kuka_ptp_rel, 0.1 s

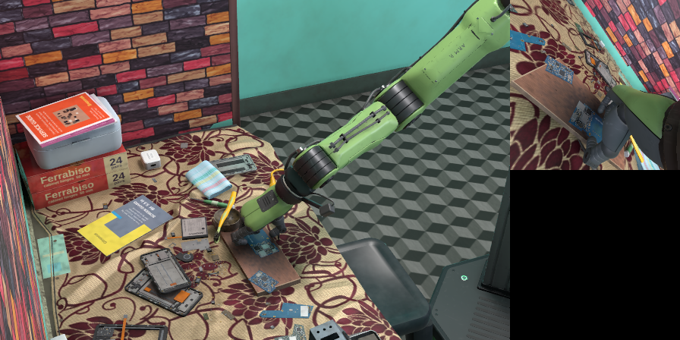R joints 24 35 65 -67 28, 534 -554 11, -19 -22 -96, 74 -67 1, 32, tips 15 14 108, 16 79 109, 7 44 74, -10 40 66. Torso joints 655. Camera 1611 -29 1099, -72 -35 -60, -43 90 -1

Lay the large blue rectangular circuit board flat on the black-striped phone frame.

PTP_REL {A1 0.13, A2 -0.04, A3 -0.27, A4 0.14, A5 -0.08}
GRIP(32.5)
